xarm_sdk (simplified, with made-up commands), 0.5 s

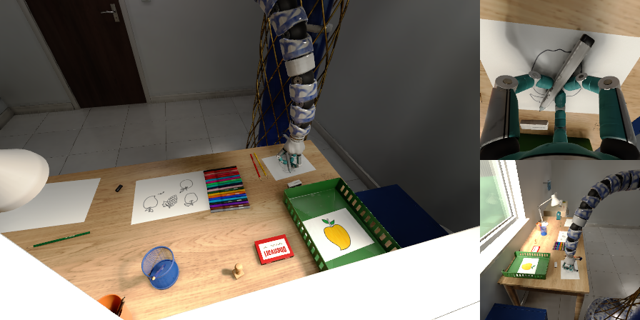R 450 246 2, 0 0 -100, -45 89 0, 17, tips 0 -20 132, 12 8 131, -12 8 131. Camera 1209 386 686, -65 -35 -68, -50 86 4
arm.set_servo_cartesian([449.9, 245.7, 1.6, -179.9, -0.1, -153.4])
arm.set_gripper_position(99)
arm.move_thumb(0.0, -19.8, 132.1)
arm.move_index(12.4, 7.5, 131.5)
arm.move_middle(-12.3, 7.7, 131.2)

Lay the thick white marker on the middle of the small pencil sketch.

arm.set_servo_cartesian([449.9, 245.9, 1.8, -179.9, -0.1, -153.4])
arm.set_gripper_position(212)
arm.move_thumb(0.0, -26.3, 132.4)
arm.move_index(21.6, 12.3, 132.5)
arm.move_middle(-21.3, 12.5, 132.0)
